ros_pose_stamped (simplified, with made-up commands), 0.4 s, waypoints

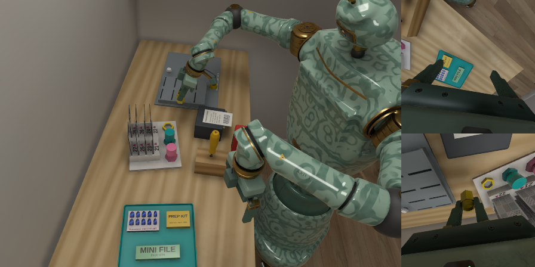R 511 -323 135, 31 -11 -94, 35 94 1, 27. L 521 245 277, 0 0 -100, 0 100 0, 110. Base. Camera 788 605 955, -26 -63 -73, -95 30 8
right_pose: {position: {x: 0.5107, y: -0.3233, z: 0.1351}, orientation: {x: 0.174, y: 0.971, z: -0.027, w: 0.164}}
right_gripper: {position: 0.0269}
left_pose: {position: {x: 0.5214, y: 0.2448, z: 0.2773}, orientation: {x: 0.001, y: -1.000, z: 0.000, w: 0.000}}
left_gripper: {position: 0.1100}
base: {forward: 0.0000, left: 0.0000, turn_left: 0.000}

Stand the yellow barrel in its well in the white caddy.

right_pose: {position: {x: 0.5654, y: -0.2760, z: 0.0994}, orientation: {x: 0.091, y: 0.981, z: -0.012, w: 0.171}}
right_gripper: {position: 0.0002}
left_pose: {position: {x: 0.5214, y: 0.2449, z: 0.2773}, orientation: {x: 0.000, y: -1.000, z: 0.000, w: 0.000}}
